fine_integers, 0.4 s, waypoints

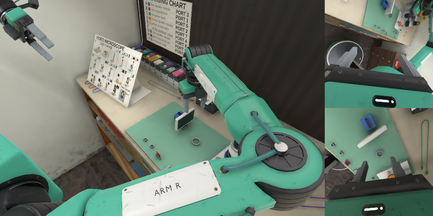R 617 -308 190, 3 -4 -100, 76 -65 5, 58. L 405 145 406, 13 -64 -76, -17 -77 62, 110. Camera 132 -470 651, 62 40 -68, 52 -85 -3
61709,-30754,18961,28151,12854,119,5801,40502,14517,40620,24384,-1557,2363,11000

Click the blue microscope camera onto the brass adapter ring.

66706,-22717,10443,26359,17065,-143,5801,40521,14601,40604,24372,-1558,2360,11000
